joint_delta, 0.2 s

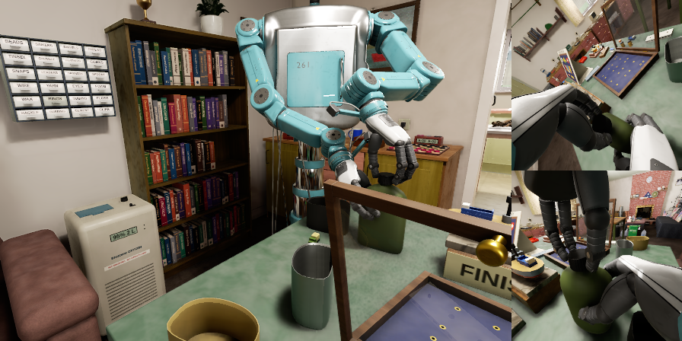R joints 36 -9 -65 45 -31 -38 136, 537 105 95, 34 61 -71, 87 -49 0, 53, tips 16 12 125, 21 80 125, 4 80 125. L joints 52 14 -67 77 12 -90 90, 544 119 176, 0 0 -100, -82 -57 0, 39, tips 15 -20 124, 21 -74 126, 4 -74 125. Torso joints 411. Base. Camera 1166 -112 350, -96 -10 -25, -10 99 -3

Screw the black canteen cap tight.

R500500500500501500500485t502529494i499482497m500491498 L502448527433477436581500t500500500i500500500m500500500 B500500500
